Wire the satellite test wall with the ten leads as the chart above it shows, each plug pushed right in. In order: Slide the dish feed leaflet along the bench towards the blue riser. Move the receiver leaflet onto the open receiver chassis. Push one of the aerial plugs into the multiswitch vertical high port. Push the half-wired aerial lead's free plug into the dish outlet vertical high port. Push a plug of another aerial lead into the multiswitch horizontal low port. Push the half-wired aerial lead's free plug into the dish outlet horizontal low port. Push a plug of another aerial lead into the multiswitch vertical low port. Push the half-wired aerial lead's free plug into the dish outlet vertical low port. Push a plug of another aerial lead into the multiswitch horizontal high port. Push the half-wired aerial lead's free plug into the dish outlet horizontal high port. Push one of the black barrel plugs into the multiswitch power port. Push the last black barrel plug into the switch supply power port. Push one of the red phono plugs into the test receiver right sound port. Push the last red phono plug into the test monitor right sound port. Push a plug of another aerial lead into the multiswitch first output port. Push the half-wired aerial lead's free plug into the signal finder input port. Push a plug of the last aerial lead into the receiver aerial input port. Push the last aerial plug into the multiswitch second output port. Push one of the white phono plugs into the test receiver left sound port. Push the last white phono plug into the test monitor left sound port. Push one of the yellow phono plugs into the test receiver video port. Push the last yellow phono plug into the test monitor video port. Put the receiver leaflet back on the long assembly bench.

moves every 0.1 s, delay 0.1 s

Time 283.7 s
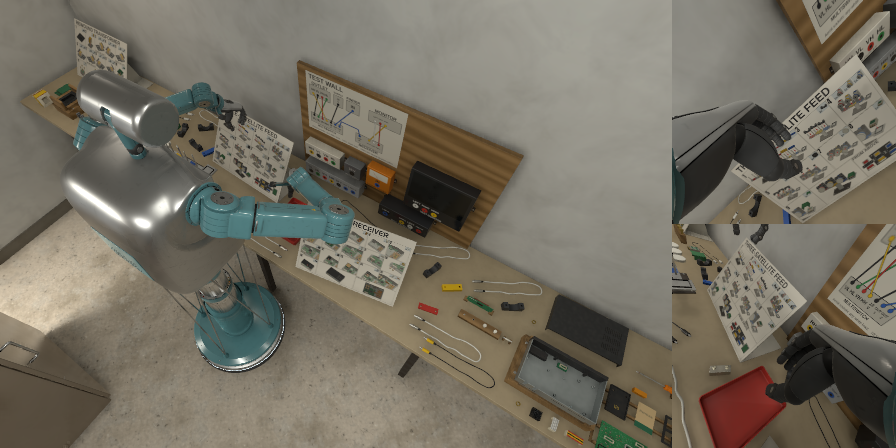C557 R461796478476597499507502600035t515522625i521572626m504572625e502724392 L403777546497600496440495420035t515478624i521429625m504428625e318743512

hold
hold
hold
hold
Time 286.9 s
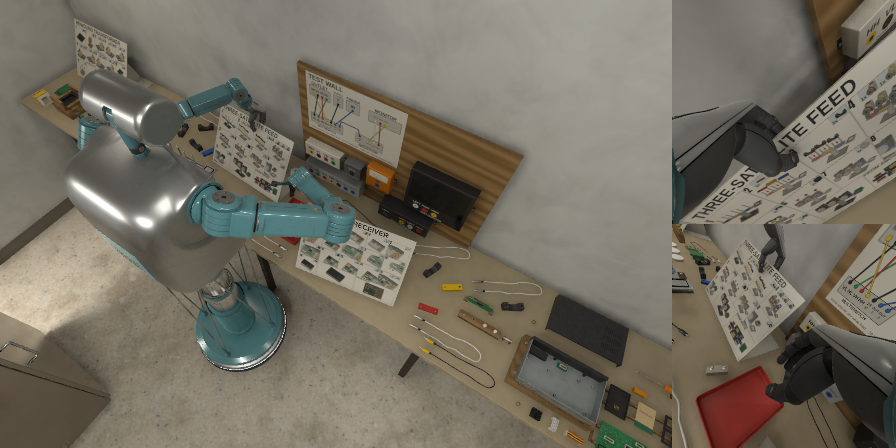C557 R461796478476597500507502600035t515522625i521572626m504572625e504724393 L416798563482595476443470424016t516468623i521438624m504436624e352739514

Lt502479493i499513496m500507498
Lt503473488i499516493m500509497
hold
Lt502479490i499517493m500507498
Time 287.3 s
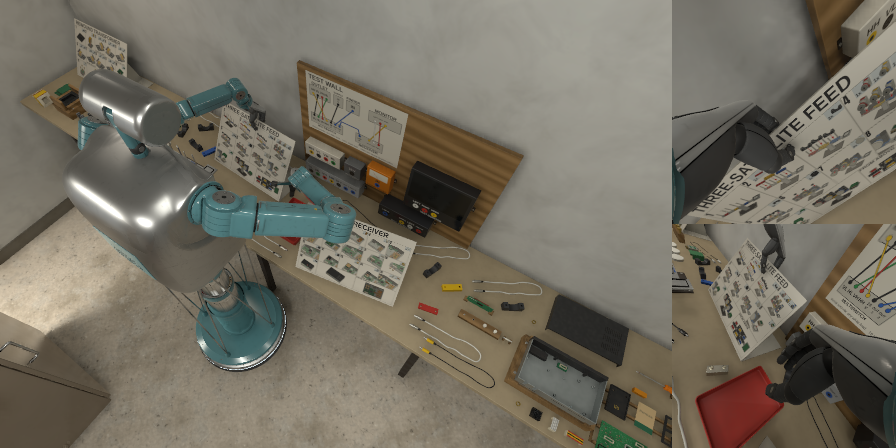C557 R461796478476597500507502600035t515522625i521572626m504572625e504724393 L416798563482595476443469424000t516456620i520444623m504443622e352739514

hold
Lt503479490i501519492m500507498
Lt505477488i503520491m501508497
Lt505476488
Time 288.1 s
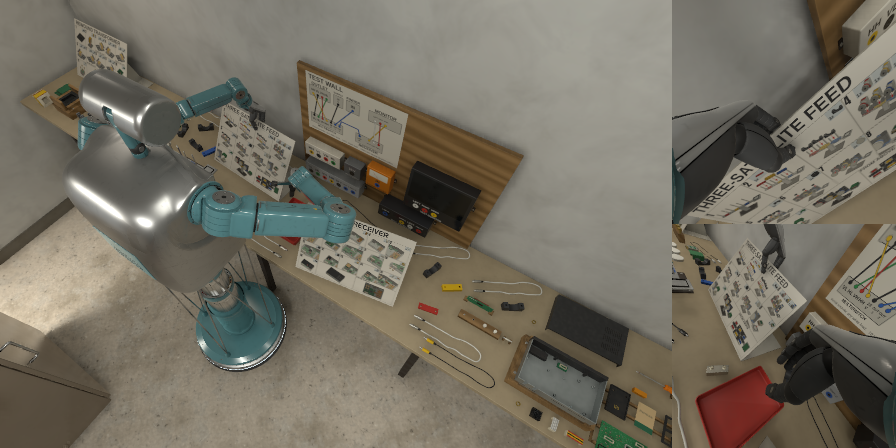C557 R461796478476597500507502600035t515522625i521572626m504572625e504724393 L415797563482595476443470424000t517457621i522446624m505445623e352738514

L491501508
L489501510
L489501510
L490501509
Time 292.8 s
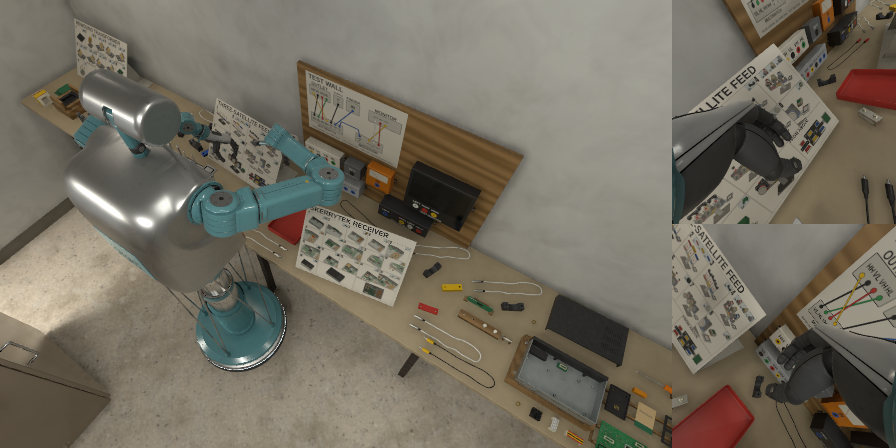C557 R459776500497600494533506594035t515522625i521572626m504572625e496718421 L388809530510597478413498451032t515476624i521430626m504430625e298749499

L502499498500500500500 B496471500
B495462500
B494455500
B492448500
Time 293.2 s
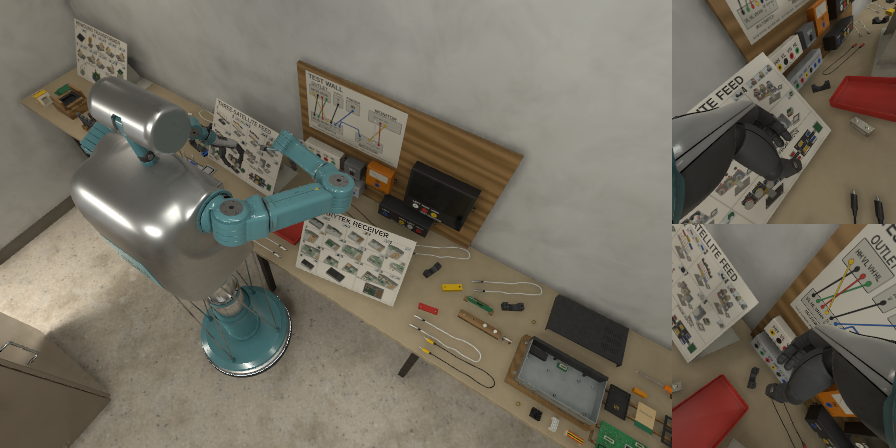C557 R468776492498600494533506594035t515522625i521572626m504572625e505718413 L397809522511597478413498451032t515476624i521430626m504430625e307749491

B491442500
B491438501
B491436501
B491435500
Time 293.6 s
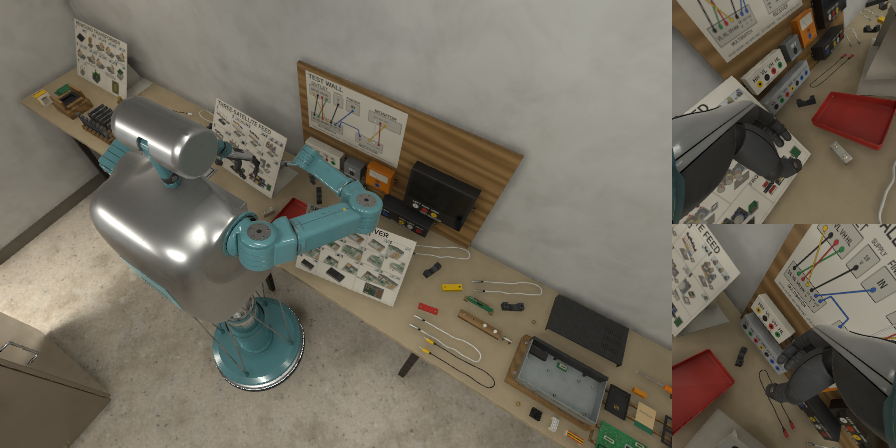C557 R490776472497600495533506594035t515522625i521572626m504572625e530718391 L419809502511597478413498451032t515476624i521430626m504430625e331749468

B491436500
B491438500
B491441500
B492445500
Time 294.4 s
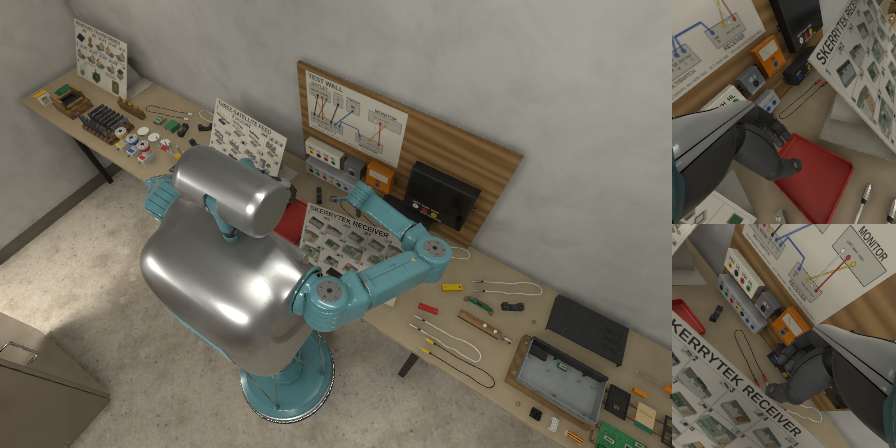C557 R527776440497600495533506594035t515522625i521572626m504572625e563718361 L455809470510597478413498451032t515476624i521430626m504430625e365749439

B498486500
hold
hold
hold
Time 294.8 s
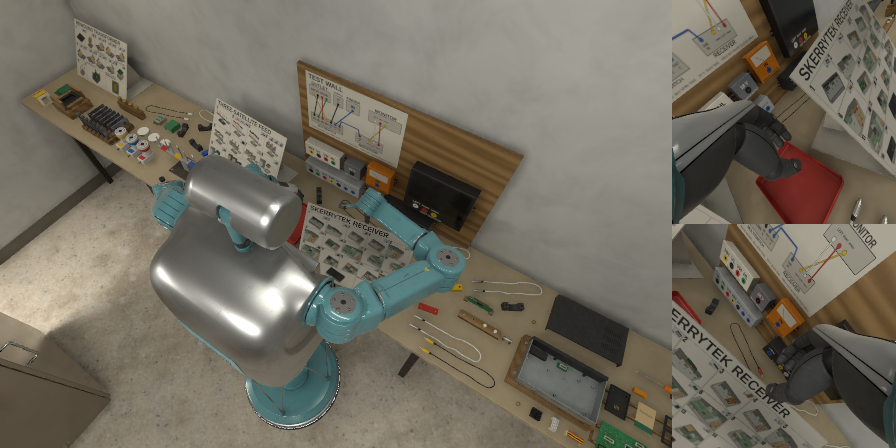C557 R532776436497600495533506594035t515522625i521572626m504572625e569718357 L460809465510597478413498451032t515476624i521430626m504430625e370749434

hold
hold
R500503504497501501500 L496500502
R498506509493502502500 L489501505500500499500
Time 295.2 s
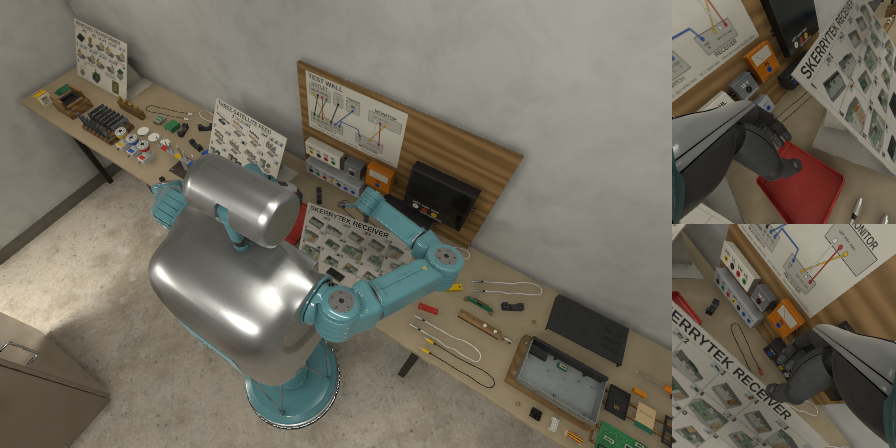C557 R531776436497600495533506594035t515522625i521572626m504572625e569718357 L460809466511597478413498451032t515476624i521430626m504430625e370749434

R496510514489504504500 L486502506499499498500
R496512516486505505500 L486502505499499498500
R497510514488504505500 L490500504
R498507510492503504500 L495500503500500499500
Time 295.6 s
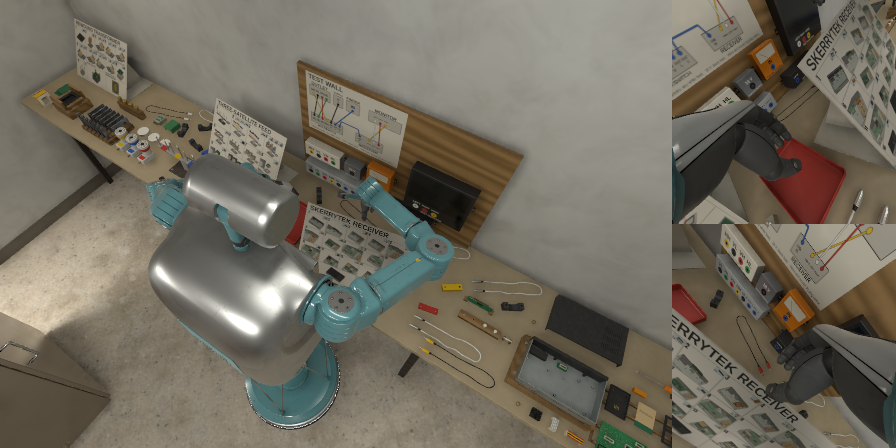C557 R530780440491597479537522590035t515522625i521572626m504572625e563718365 L455810468513597477414500450032t515476624i521430626m504430625e366747434

R499504505496502502500 L498500501
hold
hold
hold
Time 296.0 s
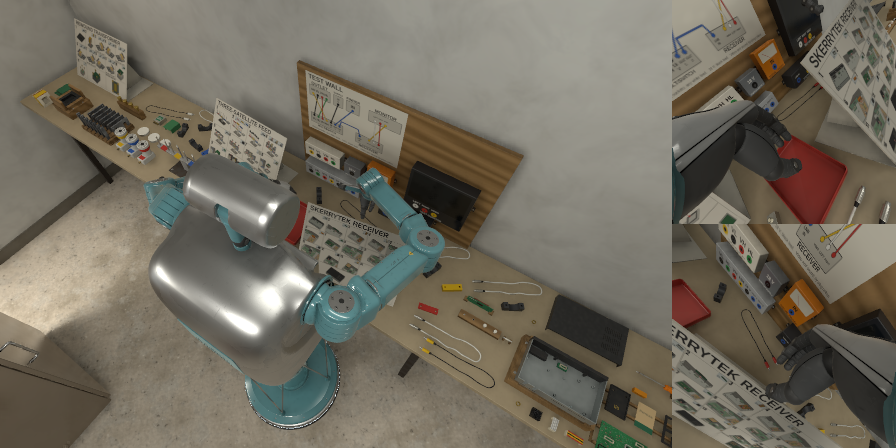C557 R529782443487595472539531587035t515522625i521572626m504572625e559718370 L453809468514596477414500450032t515476624i521430626m504430625e365746434

R498507496i500499500m500499500
R495514493499500500500t500503500i500496500m500498500
R494519490t500504499i500497499m500499500
R494521489t501512497i500493498m500497499
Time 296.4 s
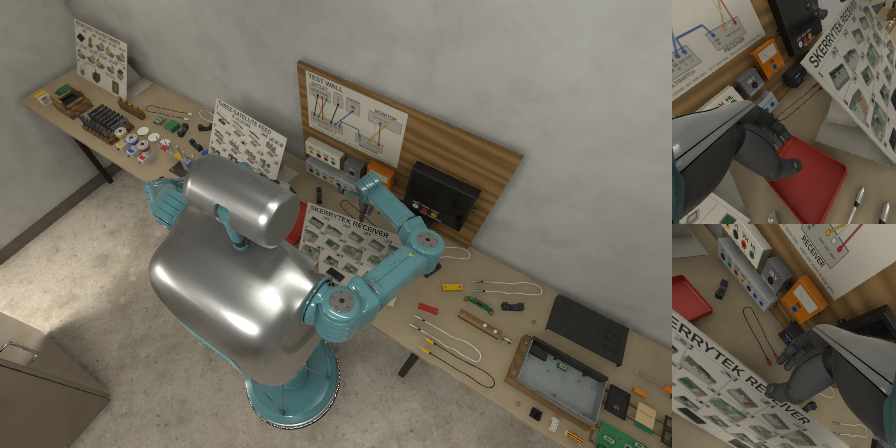C557 R528786441487595471539531587032t515523625i521570626m504571625e559720369 L453809468514596477414500450032t515476624i521430626m504430625e365746434

R494522487t500504500i500496500m500496500
R495521488
R496518490t499499501i500499501m500497501
R497514493t500501500i500499500m500499500
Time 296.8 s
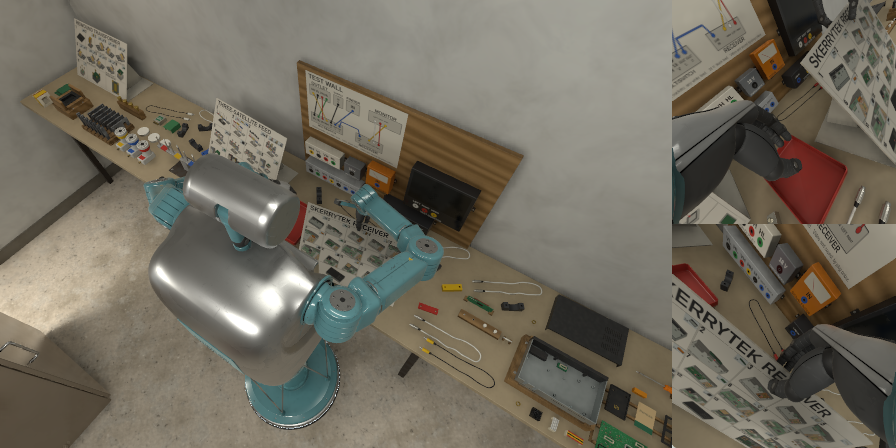C557 R525796435487595471539531587023t515528624i521565625m504567625e559725366 L454809468514596477414500450032t515476624i521430626m504430625e365746434

R498508496t501509497i500494498m500497499
Rt500501500i500499500m500499500
Rt500505499i500496499m500498500
Rt501510497i500494498m500497499
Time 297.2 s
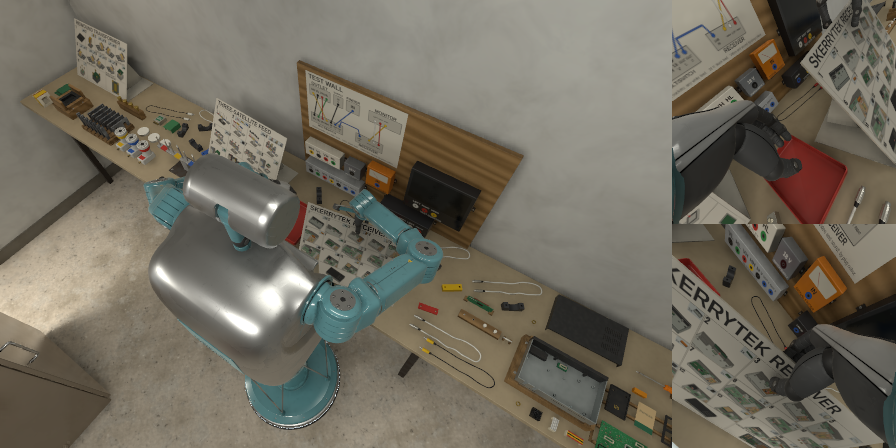C557 R525798434487595471539531587017t516532623i521562625m504565625e559726366 L454809468514596477414500450032t515476624i521430626m504430625e365746434

Rt502521492i499486495m500492497
Rt503529487i499483493m500490496
Rt503523489
Ri499484493m500494498
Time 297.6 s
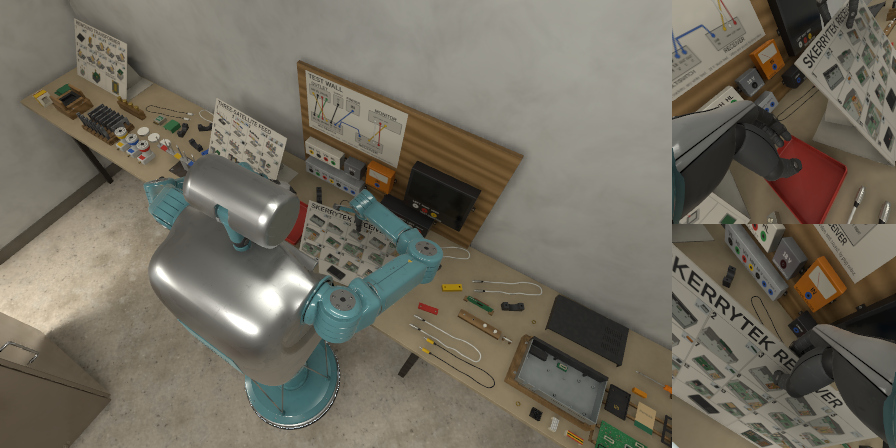C557 R525798434487595471539531587000t516544620i521556623m504557622e559726366 L454810468514596477414500450032t515476624i521430626m504430625e365746434

Rt503519491i499482492
Rt503520491i500481492m501493498
Rt504521490i501480492
Rt504522489i502480491m501492497
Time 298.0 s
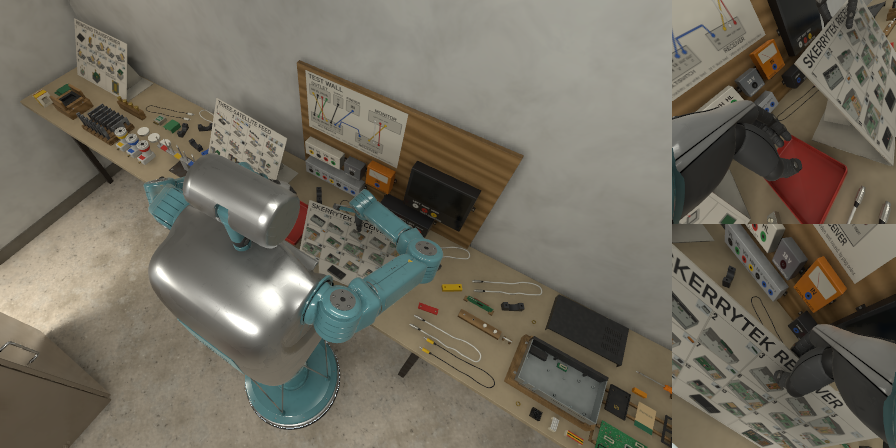C557 R525798434487595472539531587000t515544621i518555623m504557623e559726366 L454809468514596477414500450032t515476624i521430626m504430625e365746434

R499500499
R497498496501500499500t503524488i498479490m500492497
R496495491502500499500
R494491485503500499500
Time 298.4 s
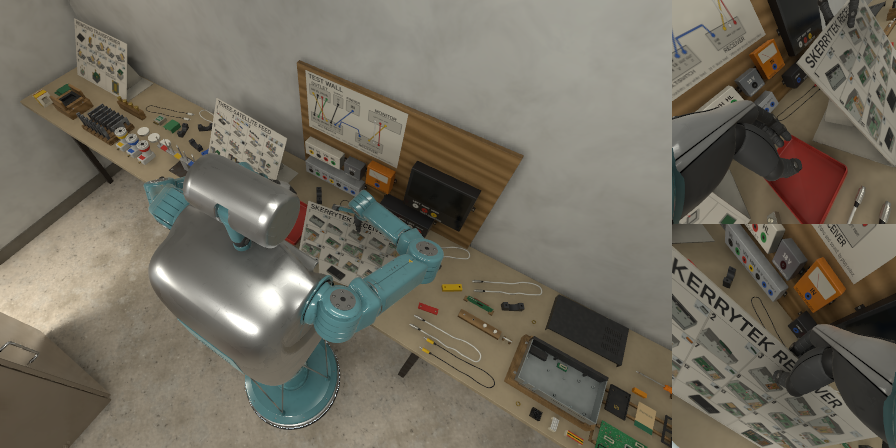C557 R524797433488596473539530587000t516543621i520555624m505556624e560726365 L453810468514596477414500450032t515476624i521430626m504430625e365746434

R491488479504500498500
R489487475504500498500
R488486473504500498500
R488487473504500498500
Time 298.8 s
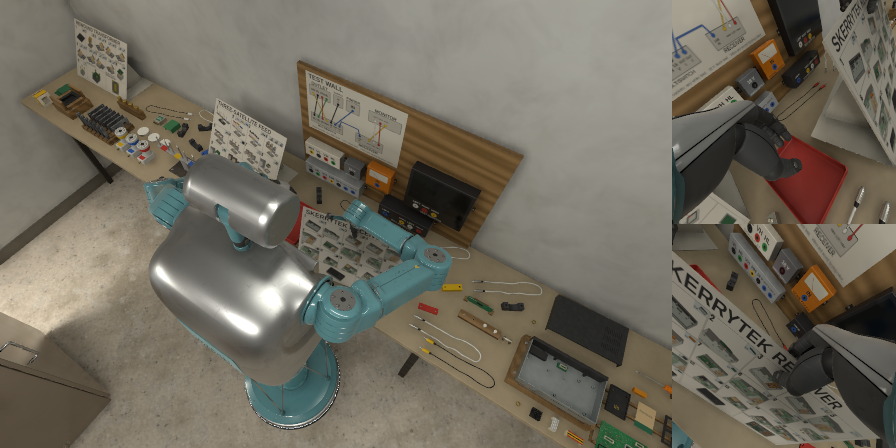C557 R520793424490597478540524589000t516543622i520554624m505555624e564725360 L454809468514596477414500450032t515476624i521430626m504430625e365746434

R488485475504500498500
R491479480502500498500
R494470487501500499500
R497461494
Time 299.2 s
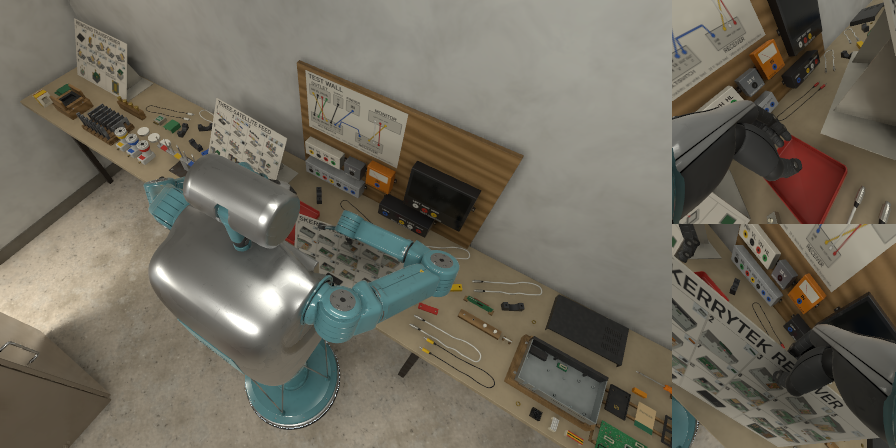C557 R516783414493599484541517590000t516543622i520554624m505555624e568722355 L454809468514596477414500450032t515476624i521430626m504430625e365746434

R499456499
R500453501
R500454500
R499460499500504500500
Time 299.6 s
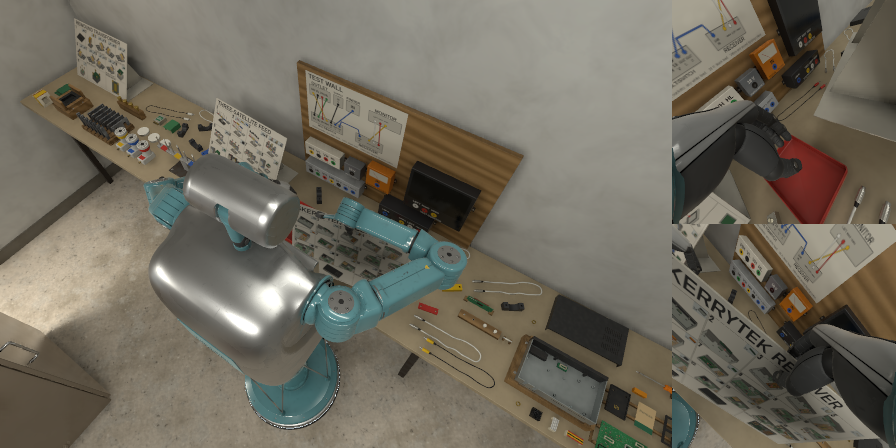C557 R516766414493599484541517590000t516543622i520554624m505555624e569715356 L454810468514596477414500450032t515476624i521430626m504430625e365746434

R499469499500509500500
R500481500499511500500
R500491500499510500500
R500497500500506500500
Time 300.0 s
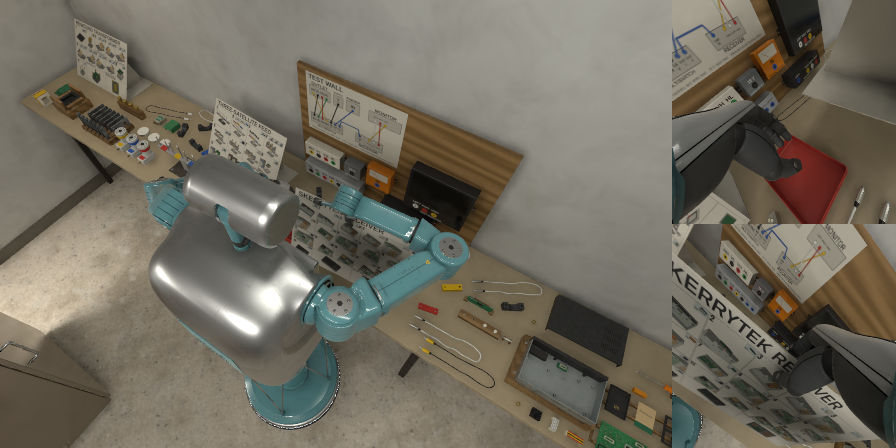C557 R515755413491598485553517583000t516543622i520554624m505555624e569708360 L453810468514596477414500450032t515476624i521430626m504430625e365746434

hold
hold
hold
hold
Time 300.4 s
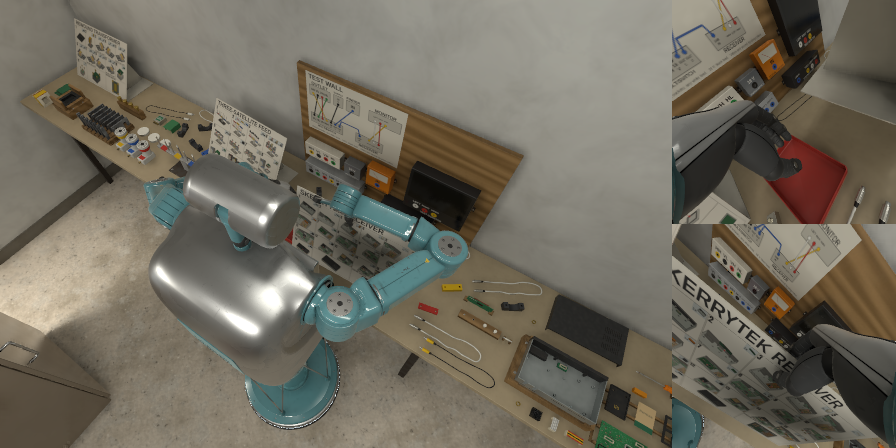C557 R516754413491599486554517582000t516543622i520554624m505555624e568708360 L454809468514596477414500450032t515476624i521430626m504430625e365746434

R499499500
R499499500
hold
R500500501
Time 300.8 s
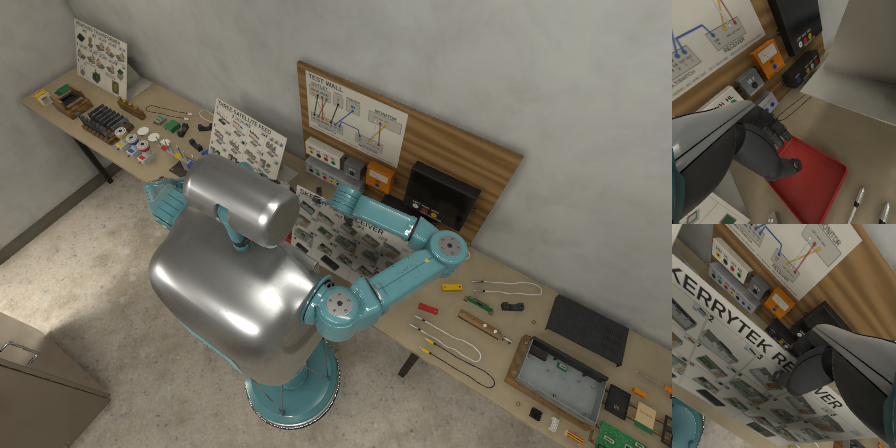C557 R515754413491599486554517582000t516543622i520554624m505555624e568708360 L454809468514596477414500450032t515476624i521430626m504430625e365746434

hold
hold
Ri499479489
B500495500
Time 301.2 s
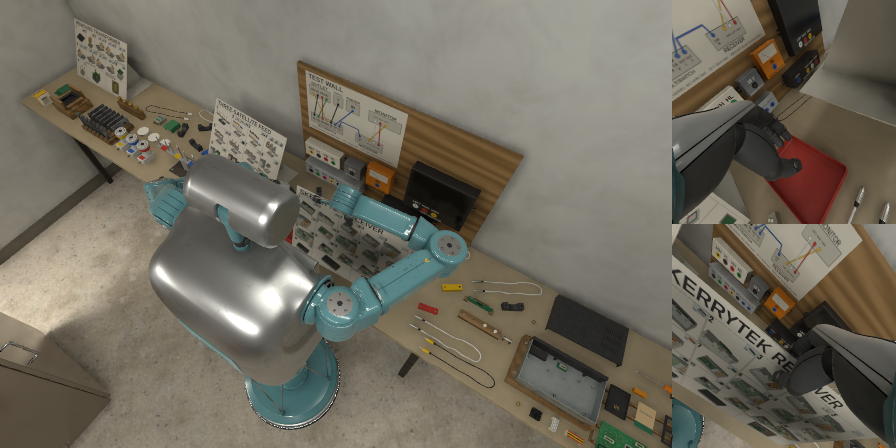C557 R515755414491599486554517582000t516543622i520554624m505555624e568708361 L454809468514596477414500450032t515476624i521430626m504430625e365746434

B500489500
B500482500
R502499498 B500476500
Ri497481490 B500471500
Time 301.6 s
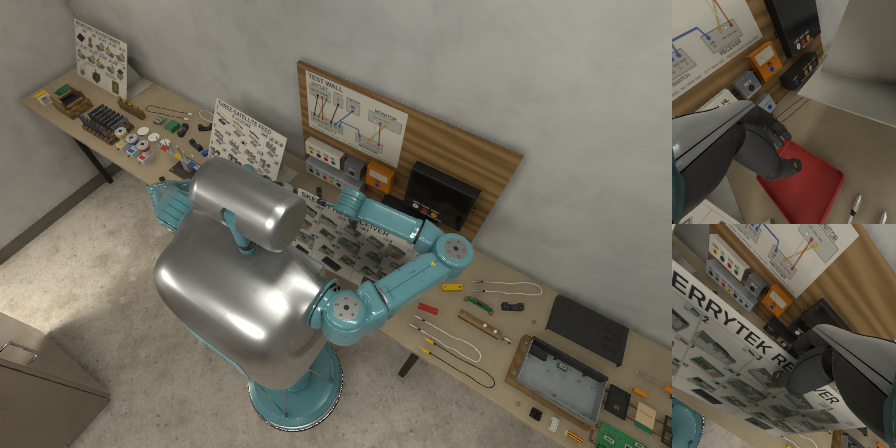C557 R520755410491599486554517582000t516542622i522553624m505556624e572708358 L458810465514596477414500450032t515476624i521430626m504430625e369746431

B500466500
B500461500
B500456500
B500451500
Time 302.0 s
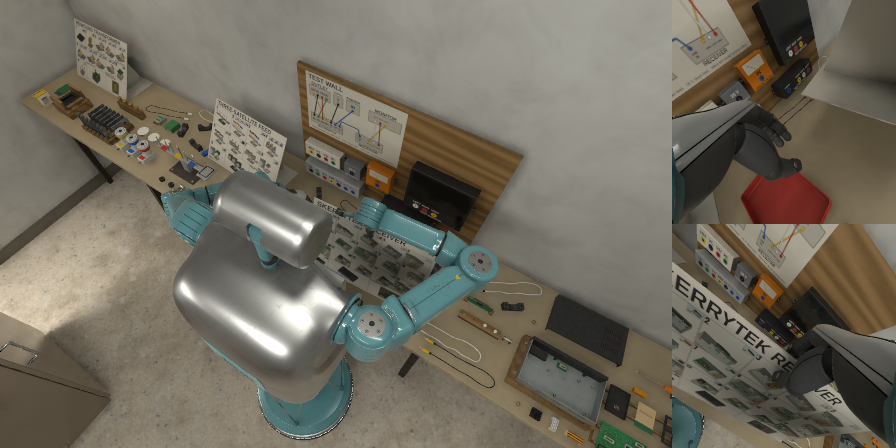C557 R533755401491599486554517582000t516542622i522553624m505556624e584708350 L472810456514596477414500450032t515476624i521430626m504430625e381746423

B500447500
B500443500
B500440500
B500437500
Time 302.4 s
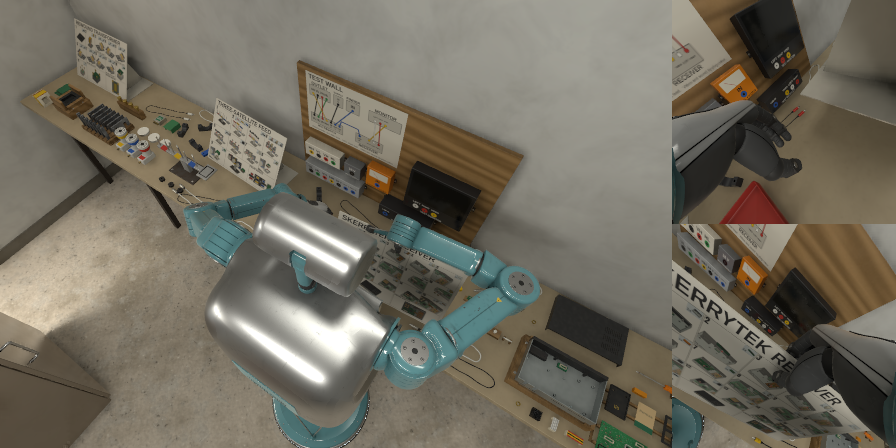C557 R554755388491599486554517582000t516542622i522553624m505556624e604708337 L492810443514596477414500450032t515476624i521430626m504430625e401746410

B500435500
B500433500
Rt504525488i498480489 B500431499
B500429499
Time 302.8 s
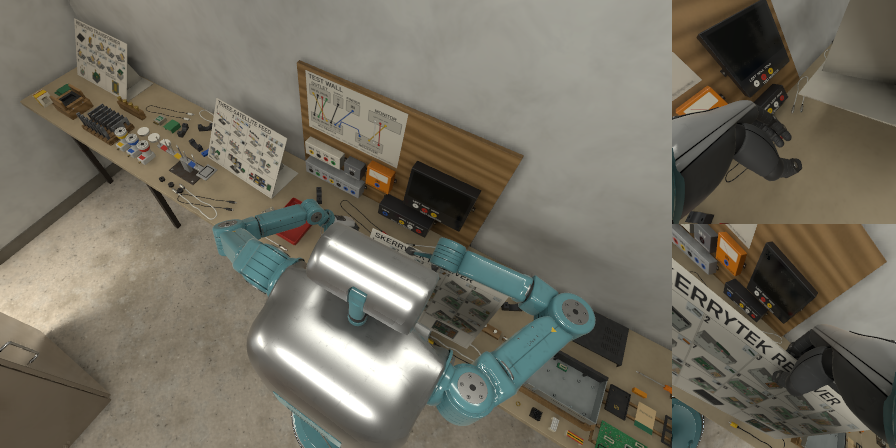C557 R579755371491599486554517582000t516542622i522553624m505556624e629708321 L517810426514596477414500450032t515476624i521430626m504430625e426746394

B500429500
B500429500
B500429500
B500430500
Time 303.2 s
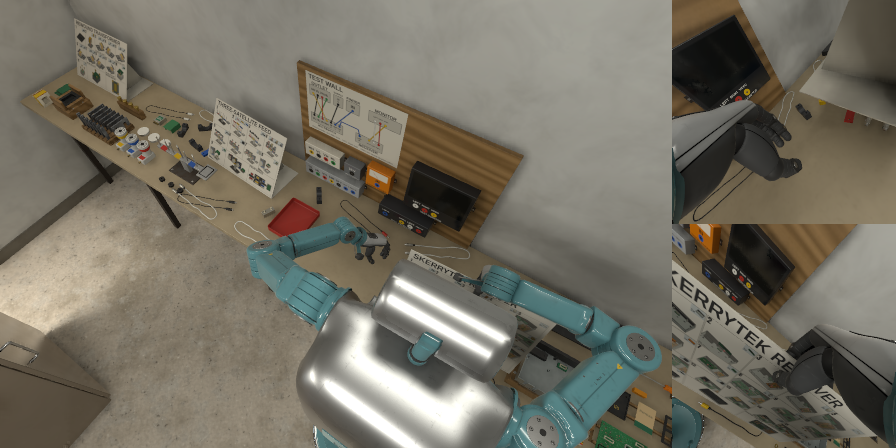C557 R606755354491599486554517582000t516542622i520554624m505555624e655708303 L544809409514596477413500450032t515476624i521430626m504430625e453746376

B500432500
B500434500
B500436500
B500438500
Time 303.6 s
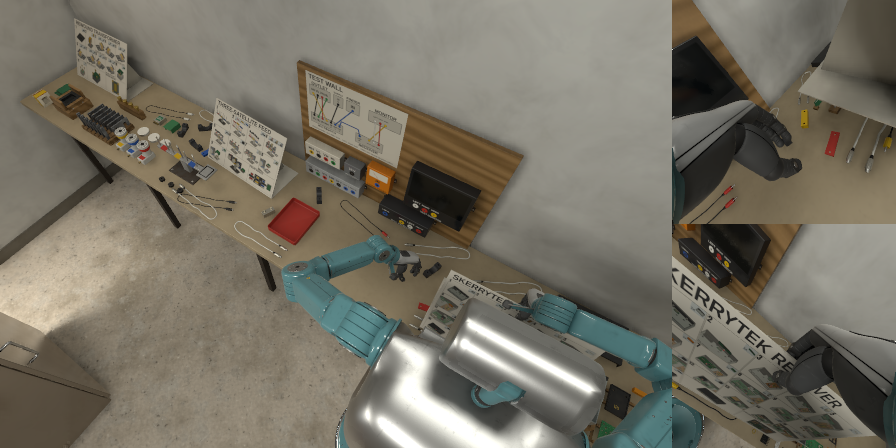C557 R631755337491599486554517582000t516542622i520554624m505555624e681708286 L570809392513596477413500450032t515476624i521430626m504430625e478746359

B500441500
B500445500
B500449500
B501454500
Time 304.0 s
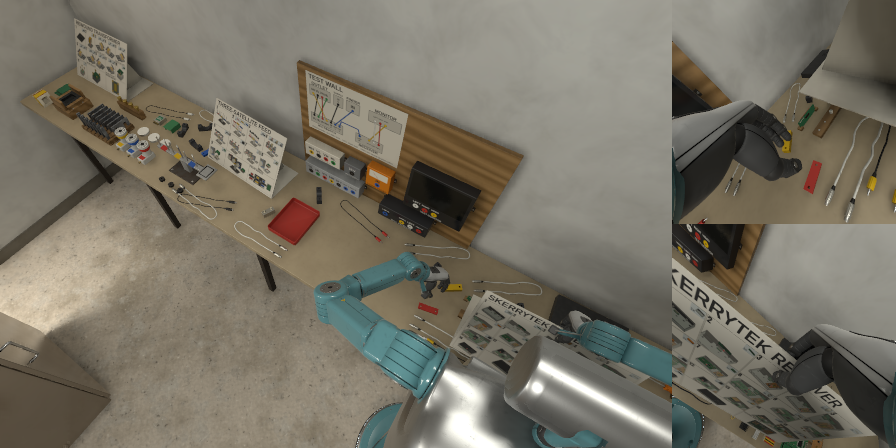C557 R653755322491599486554517582000t516542622i520554624m505555624e704708271 L592809377513596477413500450032t515476624i521430626m504430625e501746345

B501459500
B500464500
B499468500
B500474500
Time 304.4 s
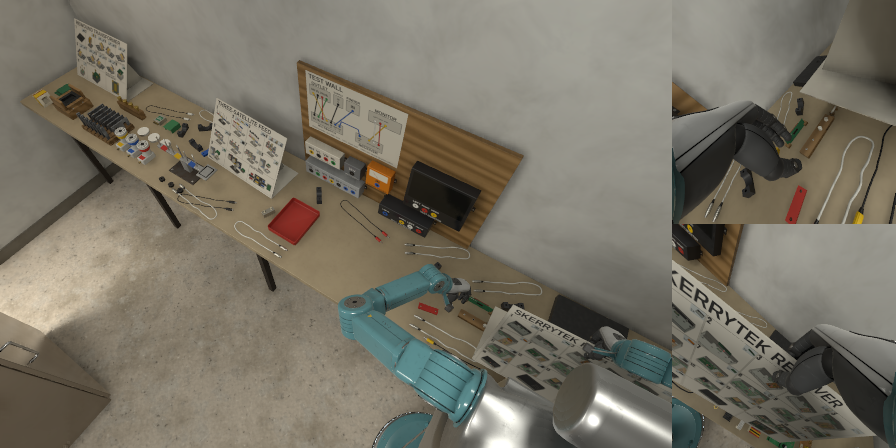C557 R670755312491599486554517582000t516542622i520554624m505555624e722708259 L608809367513596477413500450032t515476624i521430626m504430625e519746332

B500480500
B500485500
B500491500
hold
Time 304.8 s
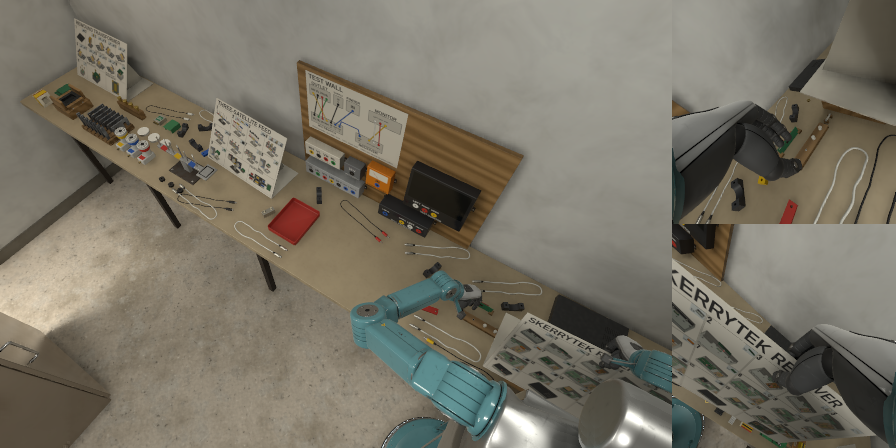C557 R676755308491599486554517582000t516542622i520554624m505555624e728708255 L614809363513596477413500450032t515476624i521430626m504430625e525746328

hold
hold
hold
hold
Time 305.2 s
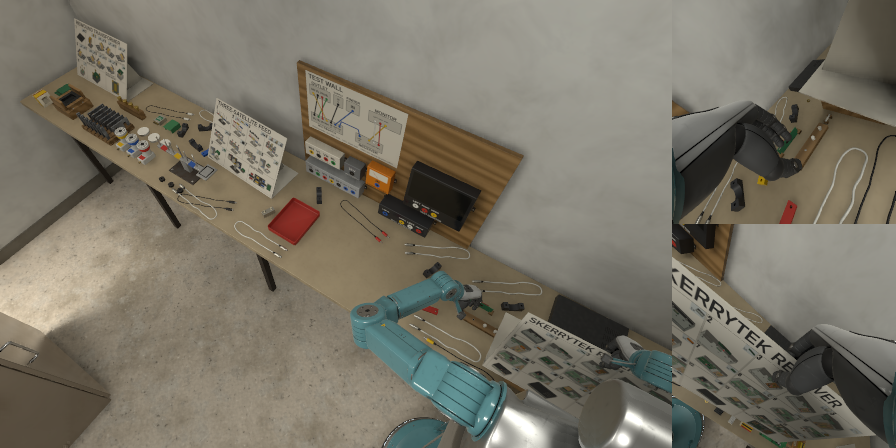C557 R675755308491599486554517582000t516542622i520554624m505555624e728708255 L614810363514596477413500450032t515476624i521430626m504430625e525746329

hold
Ri499479488
hold
hold
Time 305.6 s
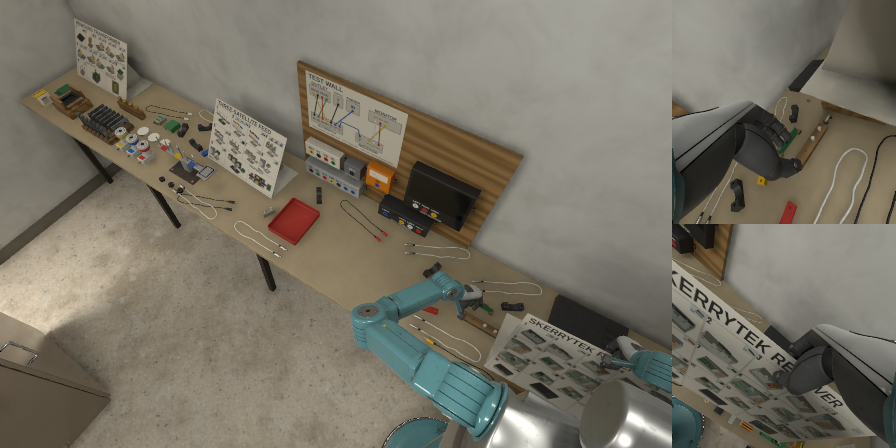C557 R675755308491599486554517582000t516542622i521554624m505555624e728708255 L614810363514596477413500450032t515476624i521430626m504430625e525746328

R501499499
R508499498
R516499497
R527499494
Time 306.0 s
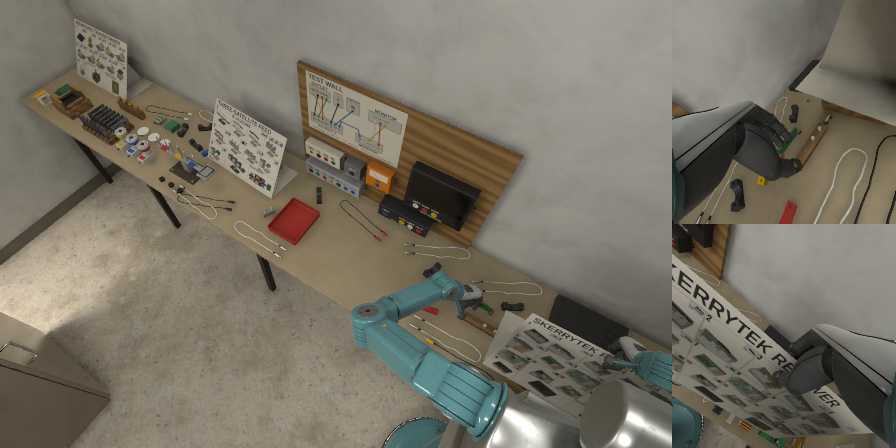C557 R679755307491599486554517582000t516542622i521553624m505555624e730707252 L614810363514596477413500450032t515476624i521430626m504430625e525746328

R536499492
R540499491
R539499491
R531499493
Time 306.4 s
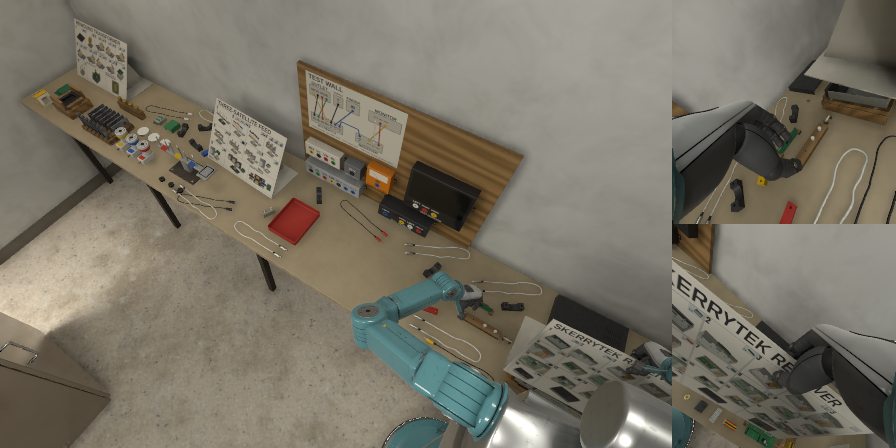C557 R695755304491599486554517582000t516542622i521553624m505555624e737707237 L614809363514596477413500450032t515476624i521430626m504430625e525746328

R521499496
R511499498
hold
hold
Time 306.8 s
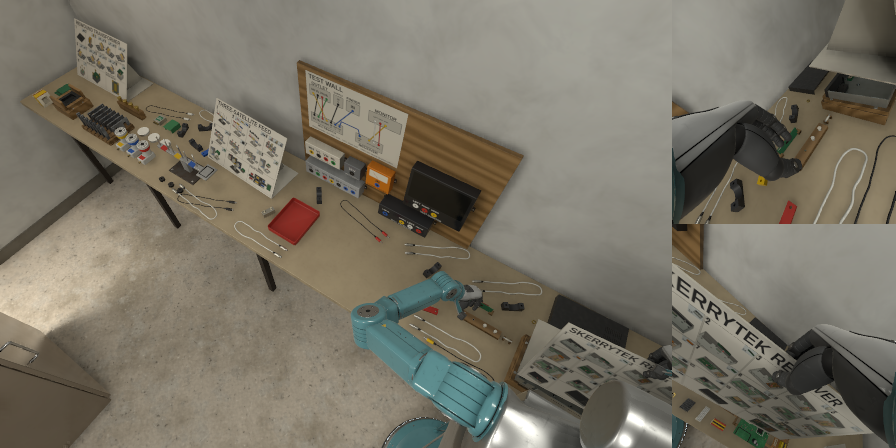C557 R701755302491599486554517582000t516542622i521553624m505555624e738706232 L614810363514596477413500450032t515476624i521430626m504430625e525746328

hold
hold
hold
hold
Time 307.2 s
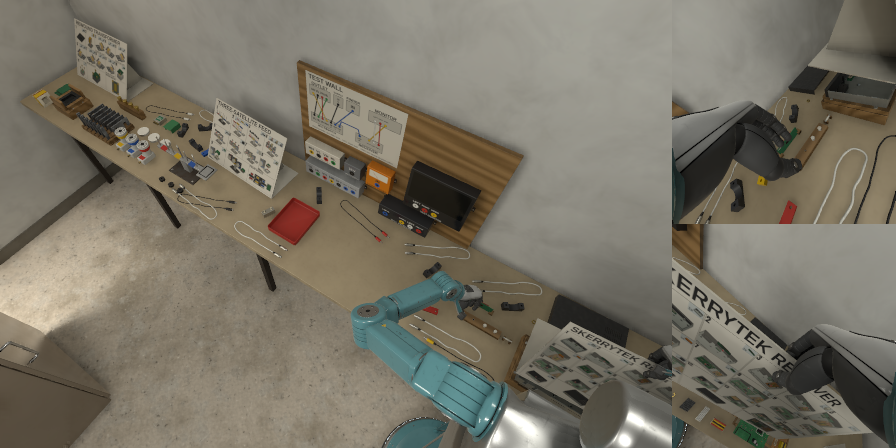C557 R701755302491599486554517582000t516542622i521553624m505555624e738706232 L614809363514596477413500450032t515476624i521430626m504430625e525746328

R500498500
hold
hold
hold
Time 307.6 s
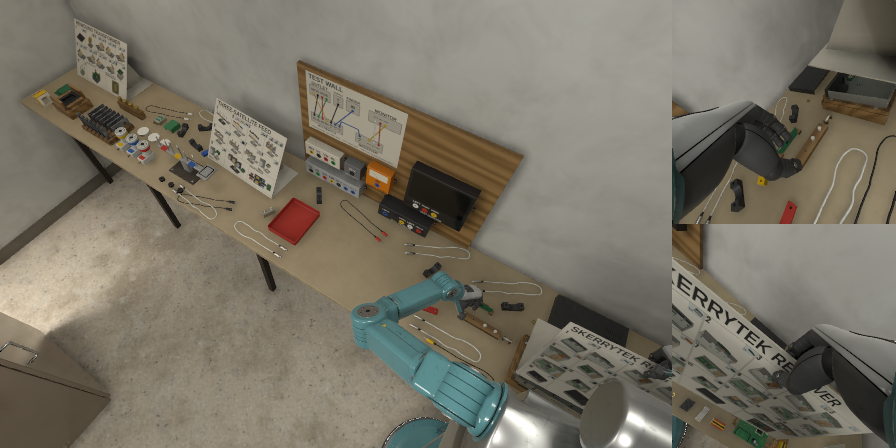C557 R701754302491599486554517582000t516542622i521553624m505555624e738706232 L614809363514596477413500450032t515476624i521430626m504430625e525746328

R503503498500502501500
R505508496500503501500
R505517496500503500500
R503524498500502500500
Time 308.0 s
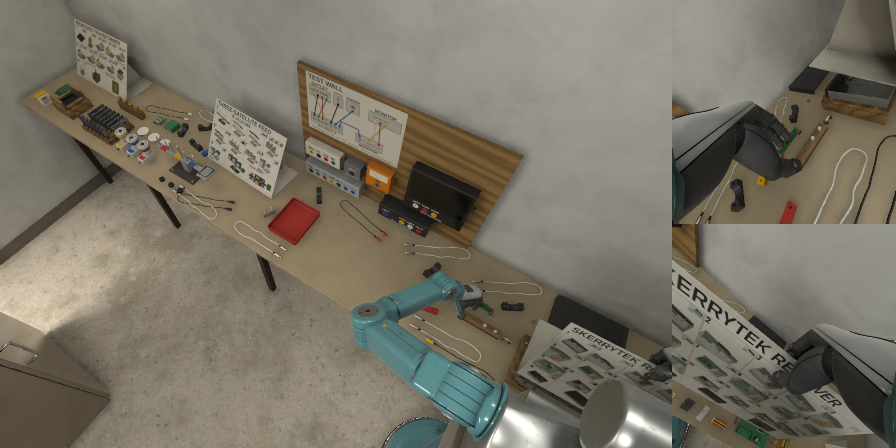C557 R702757301490598486557517581000t516542622i521553624m505555624e738707230 L614809363514596477413500450032t515476624i521430626m504430625e525746328

R501524500
R501519501t505525487
R505514507499500501500
R509511514498500502500
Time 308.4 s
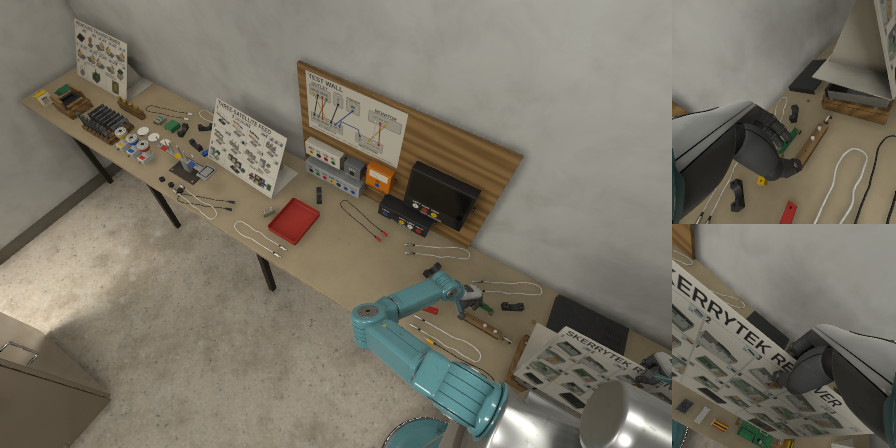C557 R703767302489598486558518580000t516542622i521553624m505555624e738712229 L614809363514596477413500450032t515476624i521430626m504430625e525746328

R513509520497500502500
R515508523496500502500
R513506520497500502500
R509504514498500502500
